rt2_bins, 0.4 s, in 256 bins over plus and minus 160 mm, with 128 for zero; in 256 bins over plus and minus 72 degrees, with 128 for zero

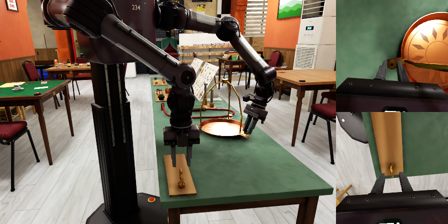R 445 -10 102, 0 0 -100, 56 83 0, 37. L 357 492 49, -13 -35 -93, -93 36 0, 24. Base. Camera 955 -445 492, -76 57 -31, 61 79 -3

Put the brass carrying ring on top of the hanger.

0 128 128 128 128 128 128 169 128 127 123 128 128 128 255 128 128 128
